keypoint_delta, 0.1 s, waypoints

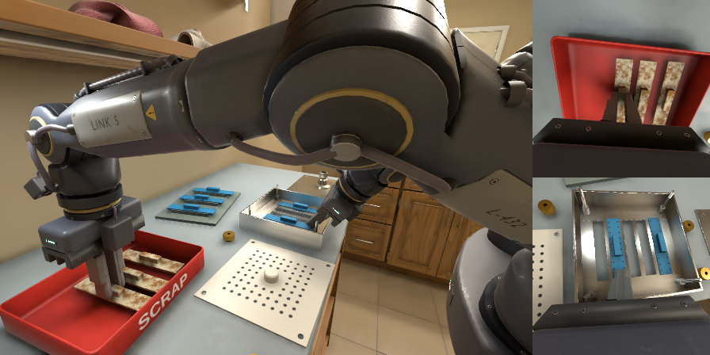R 117 274 509, -43 80 42, 49 -19 85, 0. L -223 272 298, 0 100 0, 33 0 94, 11. Base. Camera 301, 1 31 95, 100 -3 0

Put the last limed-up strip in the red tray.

R499509501500503494504501502 L499501501505500518493500482 B500500500
